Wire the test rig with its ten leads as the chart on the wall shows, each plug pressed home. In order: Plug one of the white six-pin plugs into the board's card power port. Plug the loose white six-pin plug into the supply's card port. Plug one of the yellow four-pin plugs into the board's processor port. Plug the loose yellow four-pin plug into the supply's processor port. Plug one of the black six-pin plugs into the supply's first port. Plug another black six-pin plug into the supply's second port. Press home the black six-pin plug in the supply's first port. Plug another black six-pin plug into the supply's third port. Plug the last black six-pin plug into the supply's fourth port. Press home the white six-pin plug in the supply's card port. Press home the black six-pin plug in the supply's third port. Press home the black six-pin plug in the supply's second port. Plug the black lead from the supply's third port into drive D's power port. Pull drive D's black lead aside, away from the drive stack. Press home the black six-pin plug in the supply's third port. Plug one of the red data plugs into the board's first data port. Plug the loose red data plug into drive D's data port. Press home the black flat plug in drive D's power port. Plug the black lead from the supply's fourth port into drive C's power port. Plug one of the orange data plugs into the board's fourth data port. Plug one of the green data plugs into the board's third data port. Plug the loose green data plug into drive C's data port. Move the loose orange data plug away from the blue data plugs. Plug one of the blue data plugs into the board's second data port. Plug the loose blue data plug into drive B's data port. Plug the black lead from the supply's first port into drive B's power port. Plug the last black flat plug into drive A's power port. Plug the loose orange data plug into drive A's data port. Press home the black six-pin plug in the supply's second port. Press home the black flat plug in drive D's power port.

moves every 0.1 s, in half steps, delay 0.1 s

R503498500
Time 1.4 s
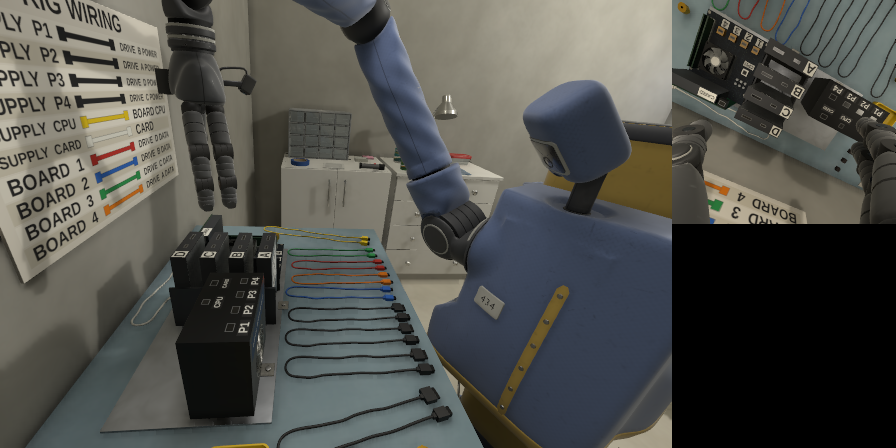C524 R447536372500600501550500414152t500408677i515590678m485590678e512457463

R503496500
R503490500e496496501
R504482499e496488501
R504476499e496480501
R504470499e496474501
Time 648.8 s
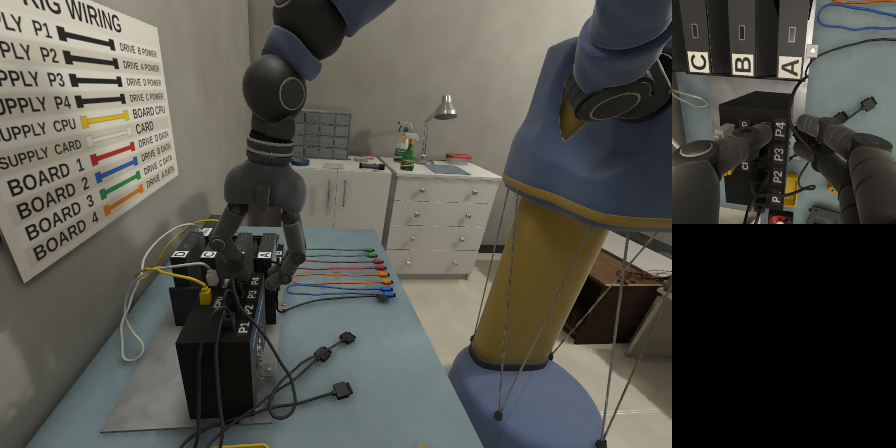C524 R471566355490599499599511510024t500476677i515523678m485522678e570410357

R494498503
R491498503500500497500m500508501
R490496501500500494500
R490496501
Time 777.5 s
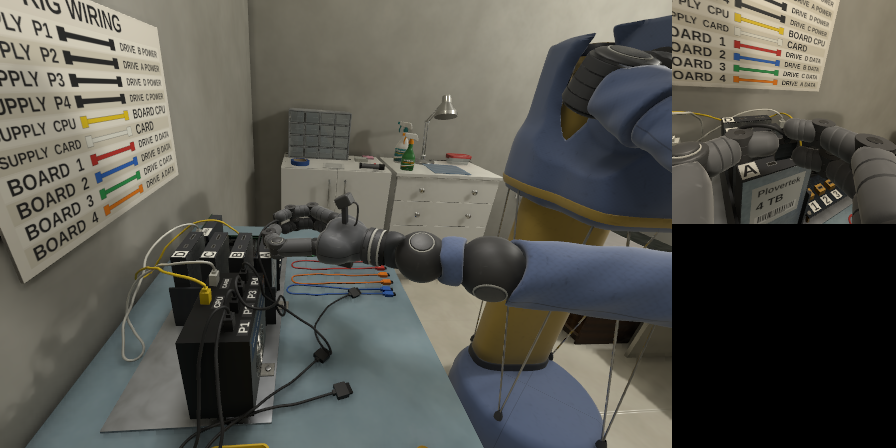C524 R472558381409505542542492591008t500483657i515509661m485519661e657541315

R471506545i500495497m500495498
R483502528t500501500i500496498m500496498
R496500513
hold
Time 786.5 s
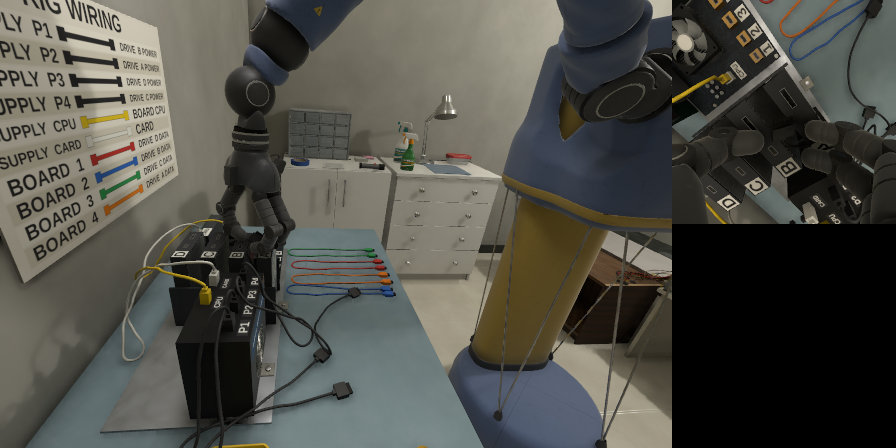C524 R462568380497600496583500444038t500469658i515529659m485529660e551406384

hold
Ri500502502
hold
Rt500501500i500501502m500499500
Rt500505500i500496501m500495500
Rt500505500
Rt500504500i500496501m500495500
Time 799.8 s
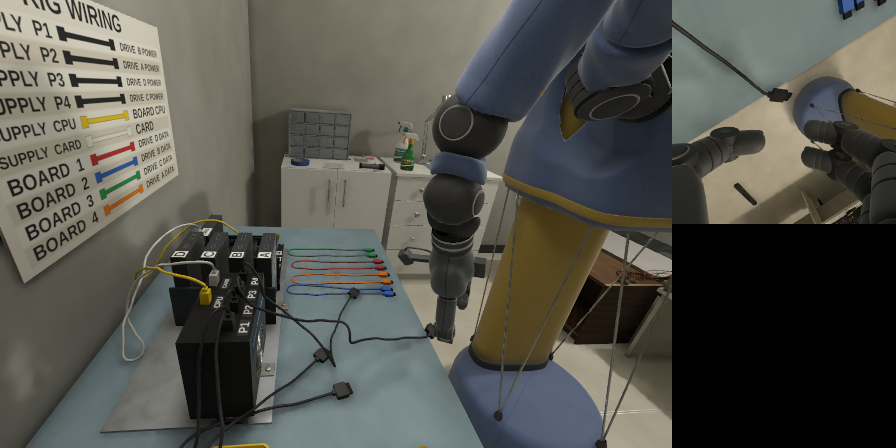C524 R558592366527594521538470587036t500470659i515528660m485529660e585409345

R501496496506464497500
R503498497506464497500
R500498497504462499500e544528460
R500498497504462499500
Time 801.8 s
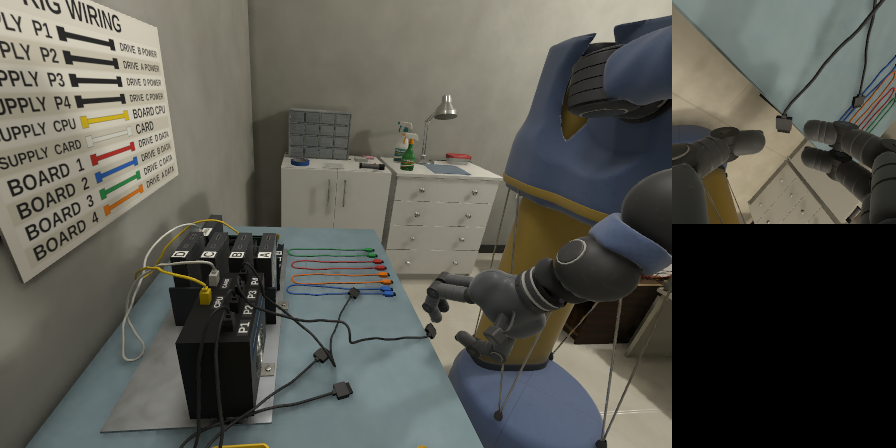C524 R556596363466580549431443545036t500470659i515528660m485529660e665449309

R500524508508470520500
R500526508507470521500
R500524508507472521500
R500514506504482516500
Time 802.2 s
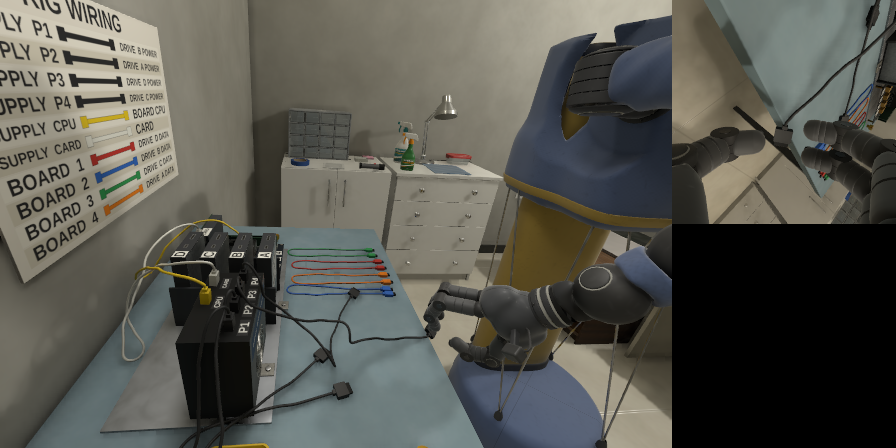C524 R555601364445571544432431525036t500470659i515528660m485529660e684468309

hold
hold
R501498501500500500500
R501498504
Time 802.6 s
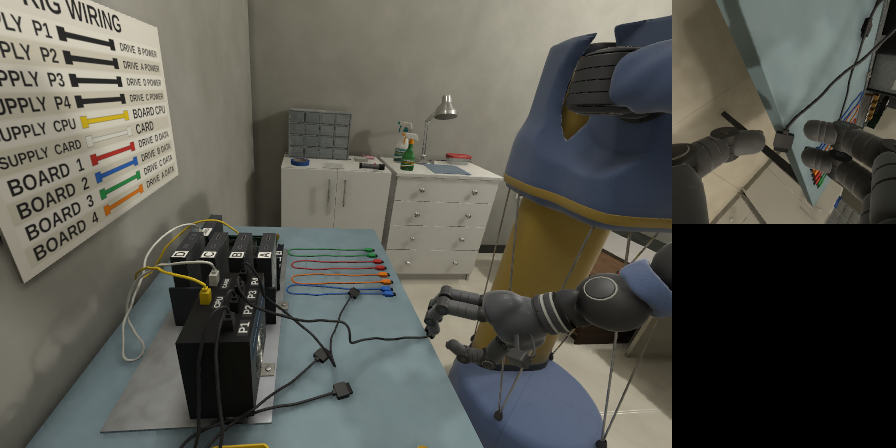C524 R554603365439567542434428521036t500470659i515528660m485529660e692476310

R496504510
R487512515497500500500e475514491
R484516518e472520491
R486516517499500501500e479522493
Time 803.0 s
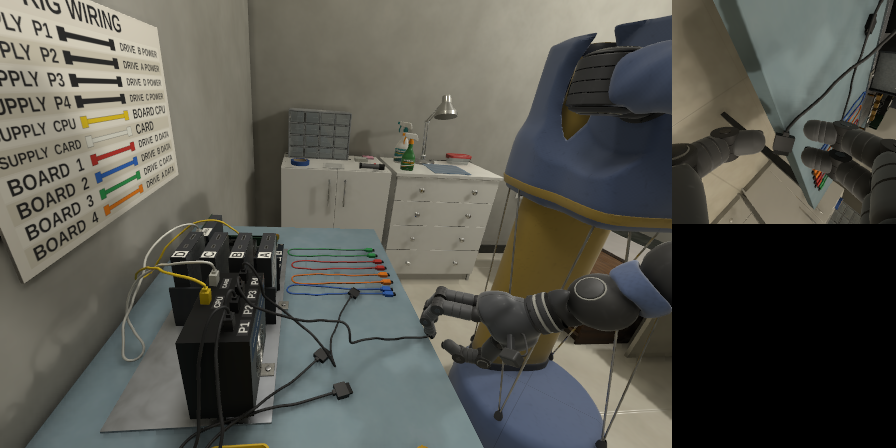C524 R552605367439568541434428521036t500470659i515528660m485529660e690478309

R490512513499498501500
R493506507
R497502506
hold
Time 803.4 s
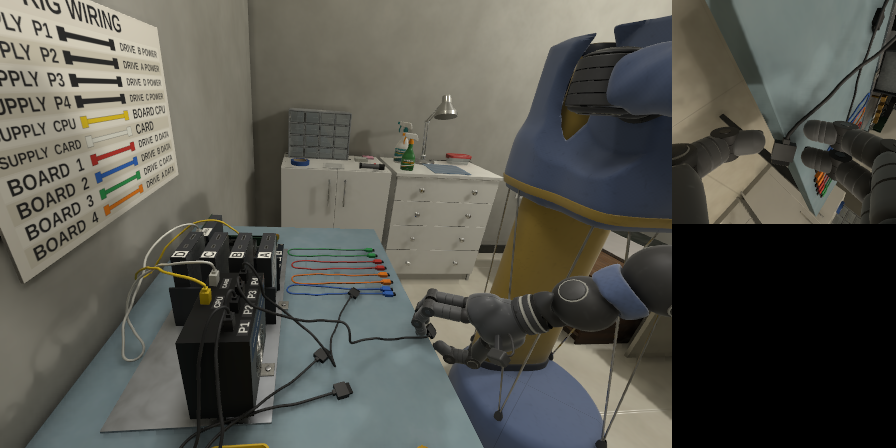C524 R550608369439568541434428521036t500470659i515528660m485529660e687481308

hold
R501498504
R501498507
hold
hold
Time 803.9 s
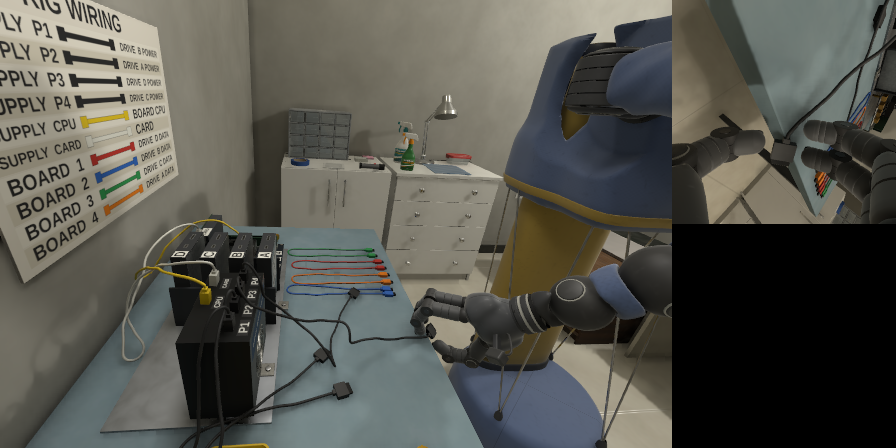C524 R550608369439568541434428521036t500470659i515528660m485529660e686482308

hold
Rt500505500i500495500m500495500
hold
Rt500505500i500495500m500495500
Ri500495500m500495500
Rt500502500i500495500m500495500
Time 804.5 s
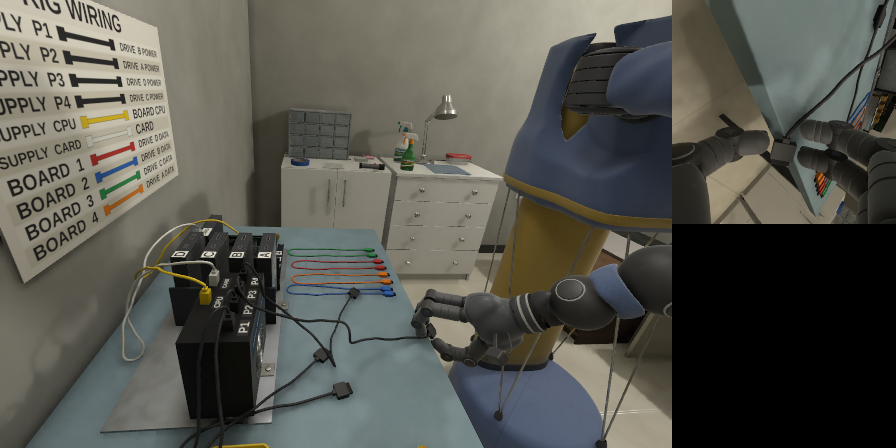C524 R550608369439568541434428521027t500475659i515524660m485524660e686482308

Rt500503500i500495500m500495500
Rt500504500i500495500m500494500
Rt500504500i500495500m500494500
Rt500499499i500494499m500500499
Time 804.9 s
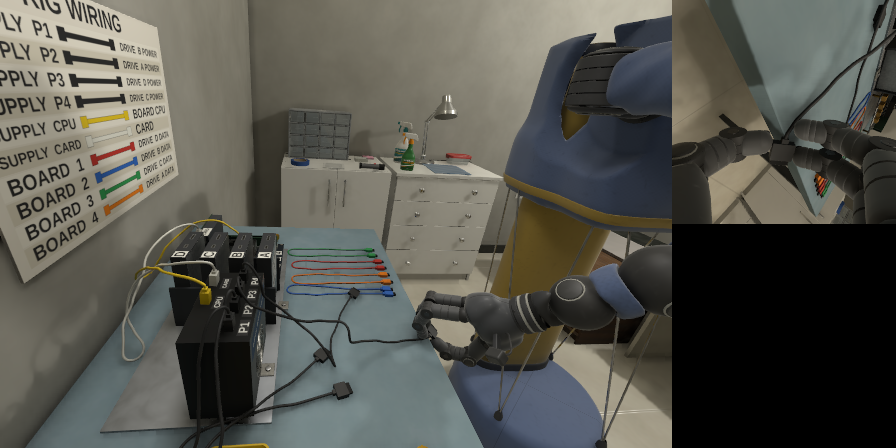C524 R550608369439568541434428521019t500478659i515519661m485519661e686482308

R501498501t500501499i500498499m500498499
Rt500505497i500496497m500495497
Rt500509496i500493496m500492497
Rt500511495i500491496m500490496
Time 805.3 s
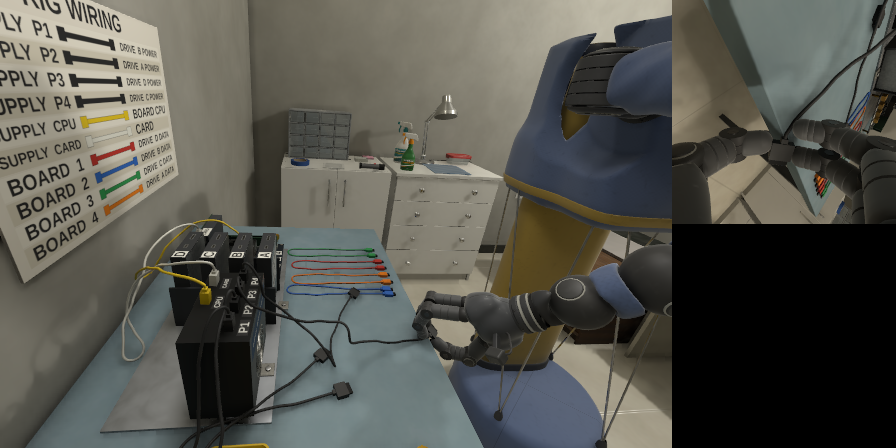C524 R550608369439568541434428521017t500478659i515518661m485518660e686482308

Ri500491496
hold
hold
R507496499
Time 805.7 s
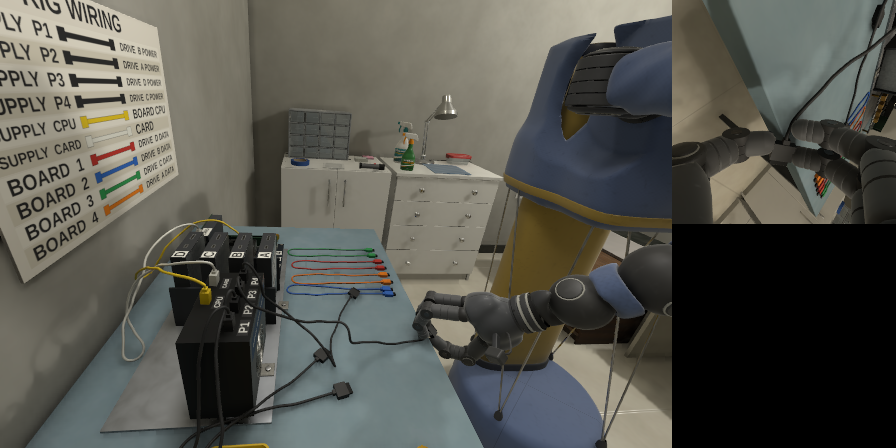C524 R550607369439568541434428521014t500480658i515516660m485518661e686482308

R509490497
R506480497
R501472499
R497468497
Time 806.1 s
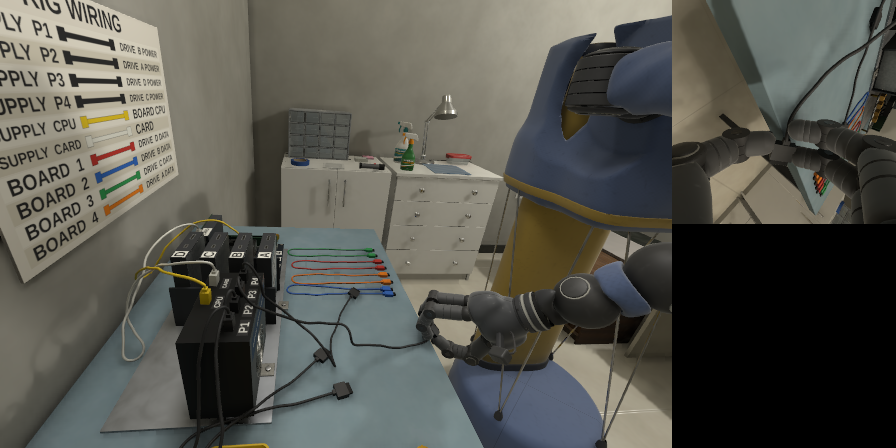C524 R551606369439568540434428521012t500480658i515513659m485518661e687480308

R496466499e494474500
R497476500t500509495i500495498m500489495
hold
hold
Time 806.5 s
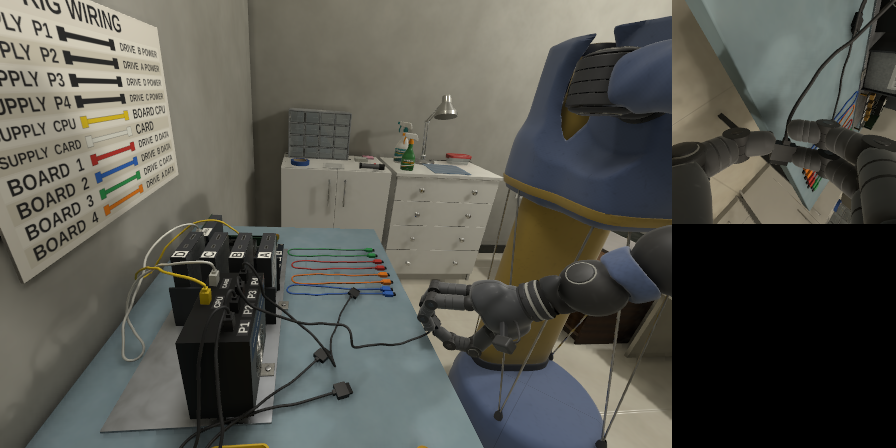C524 R550600368439568540434428521012t500481658i515512658m485518661e687475309

hold
hold
hold
hold
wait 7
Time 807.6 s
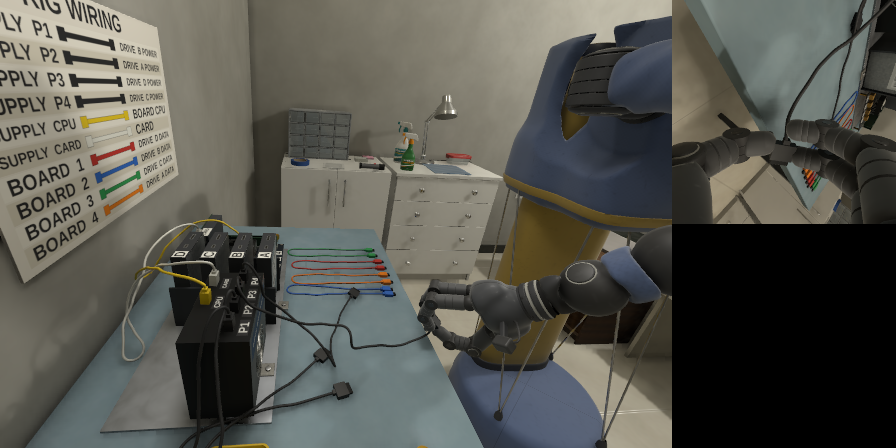C524 R550600368439568541434428521011t500481658i515511658m485518661e687475309

hold
hold
hold
hold
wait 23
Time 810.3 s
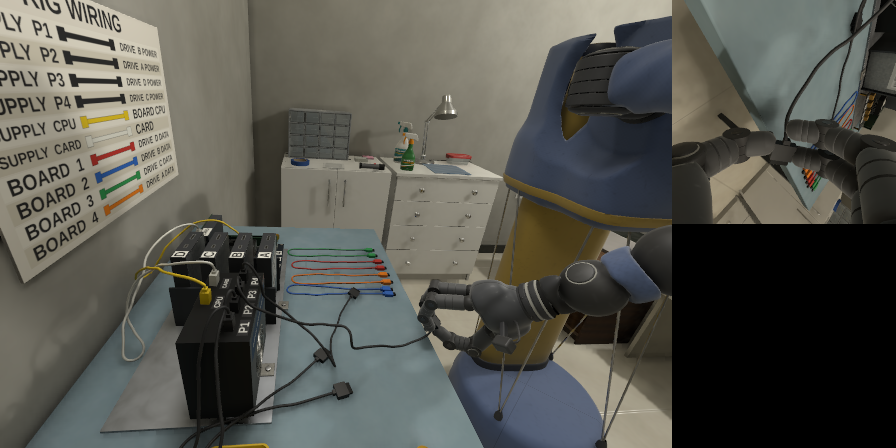C524 R550600368439568541434428521011t500481658i515511658m485518661e687475309

hold
hold
hold
hold
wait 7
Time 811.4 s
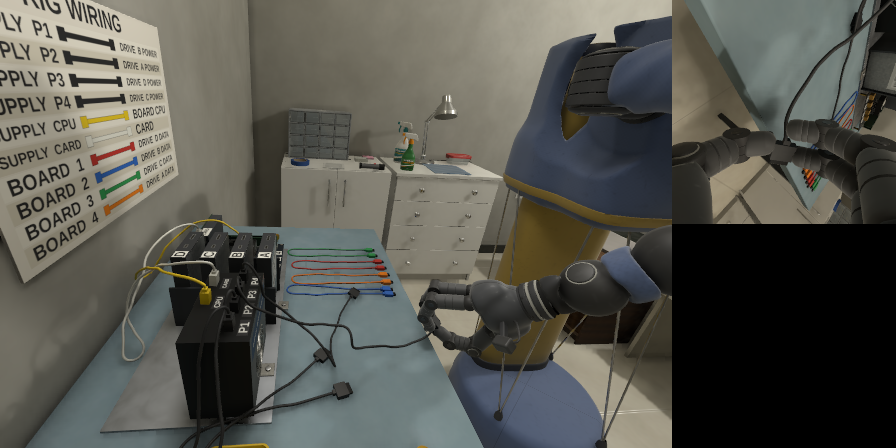C524 R550600368439568541434428521011t500481658i515511659m485518661e687475309

hold
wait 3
R481478513484506498500
R463458522470510498500
R453448526463510500500
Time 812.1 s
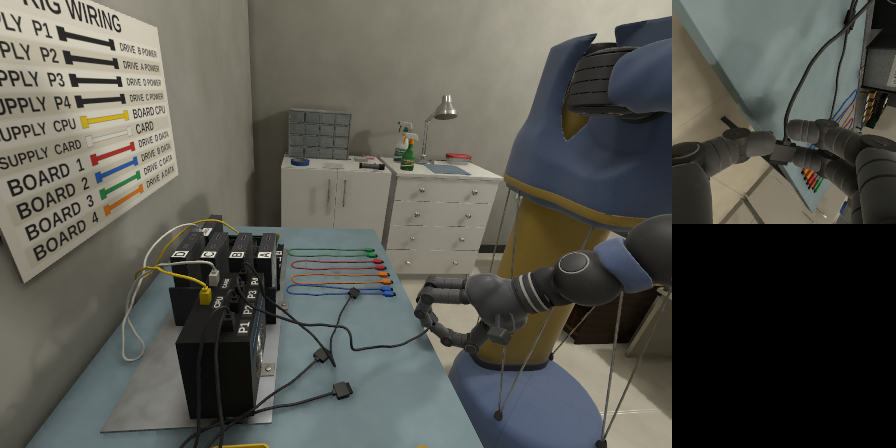C524 R547597369440571537435430528011t500481658i515511659m485518661e685473308

R453448526463510502500e412430493
R454448528463512505500
R457450528465512507500
R456452524466510511500
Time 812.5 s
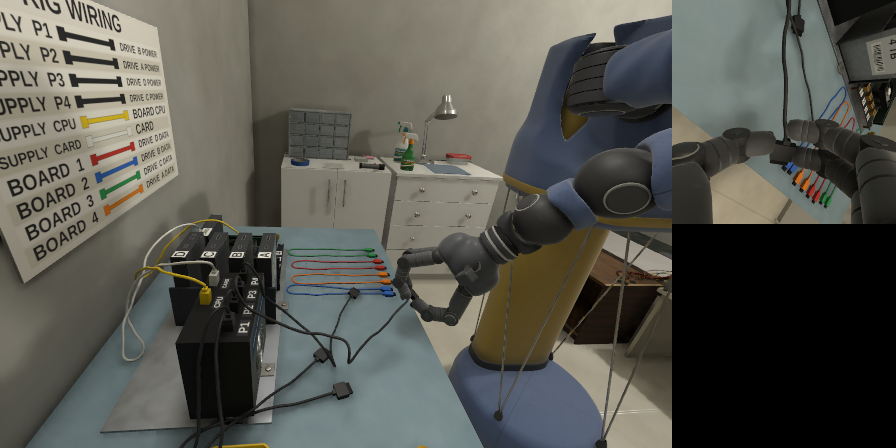C524 R537588374441578522439439552011t500481658i515511658m485518661e666458307

R454454522469510514500e433474503
R452458522469510517500
R452460519469510519500
R450462518470510521500
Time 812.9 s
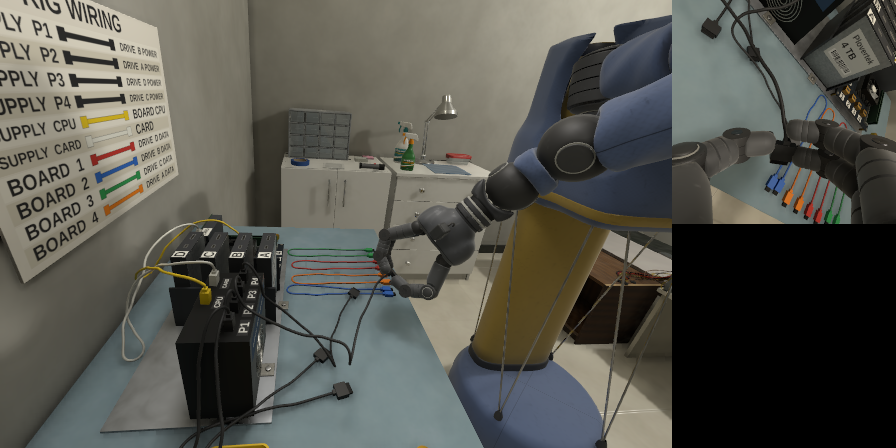C524 R526578378434575508450448569011t500481658i515511658m485518661e652451308

R449462514471510522500e473536493
R446464511474510525500e489556489
R446468511476510527500e500584486
R443472508477510528500e516608482
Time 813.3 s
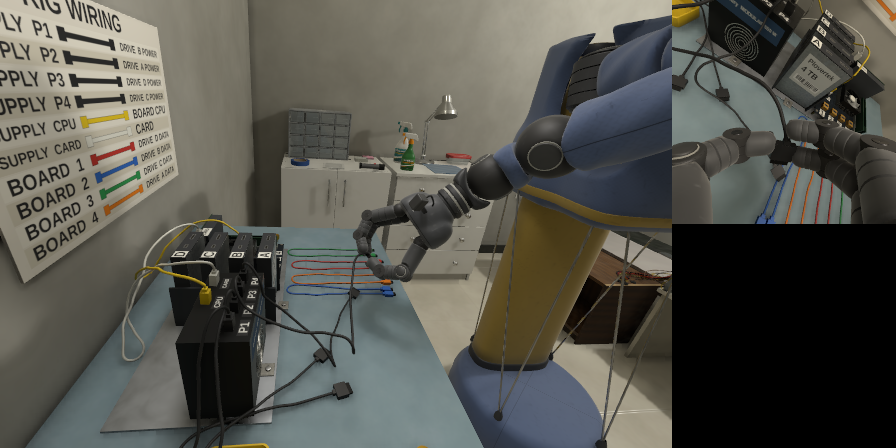C524 R514571380423564500464457583011t500481658i515511658m485518661e645457306

R442474506478512529500e524628485
R442474504478512532500e531644489
R442476504480510534500
R441476502483510534500
